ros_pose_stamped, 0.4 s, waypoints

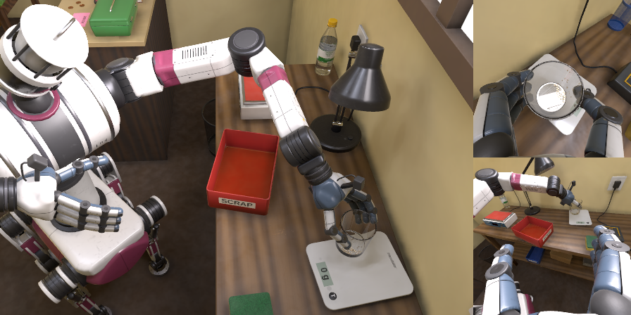R 478 -20 307, 40 84 -36, 90 -44 -1, 126, tips 0 -75 145, 23 74 147, 0 74 147, -23 74 147. L 849 347 130, 76 2 -65, 3 -100 0, 69, tips 0 45 145, 23 -38 146, 0 -42 147, -23 -40 147. Camera 948 -162 881, -45 48 -75, 73 68 0
right_pose: {position: {x: 0.4775, y: -0.0204, z: 0.3068}, orientation: {x: -0.702, y: -0.434, z: -0.476, w: 0.304}}
right_gripper: {position: 0.1261}
right_thumb: {thumb_x: 0.0000, thumb_y: -0.0753, thumb_z: 0.1451}
right_index: {index_x: 0.0230, index_y: 0.0736, index_z: 0.1467}
right_middle: {middle_x: 0.0000, middle_y: 0.0736, middle_z: 0.1467}
right_ring: {ring_x: -0.0230, ring_y: 0.0736, ring_z: 0.1467}
left_pose: {position: {x: 0.8487, y: 0.3468, z: 0.1304}, orientation: {x: -0.909, y: -0.011, z: -0.416, w: 0.007}}
left_gripper: {position: 0.0692}
left_thumb: {thumb_x: 0.0000, thumb_y: 0.0447, thumb_z: 0.1448}
left_index: {index_x: 0.0230, index_y: -0.0383, index_z: 0.1464}
left_middle: {middle_x: 0.0000, middle_y: -0.0422, middle_z: 0.1466}
left_ring: {ring_x: -0.0230, ring_y: -0.0399, ring_z: 0.1468}

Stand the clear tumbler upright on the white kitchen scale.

right_pose: {position: {x: 0.4775, y: -0.0204, z: 0.3067}, orientation: {x: -0.702, y: -0.434, z: -0.476, w: 0.304}}
left_pose: {position: {x: 0.8878, y: 0.3483, z: 0.1144}, orientation: {x: -0.909, y: -0.011, z: -0.416, w: 0.007}}
left_gripper: {position: 0.0542}
left_thumb: {thumb_x: 0.0000, thumb_y: 0.0149, thumb_z: 0.1390}
left_index: {index_x: 0.0230, index_y: -0.0220, index_z: 0.1436}
left_middle: {middle_x: 0.0000, middle_y: -0.0250, middle_z: 0.1446}
left_ring: {ring_x: -0.0230, ring_y: -0.0227, ring_z: 0.1444}
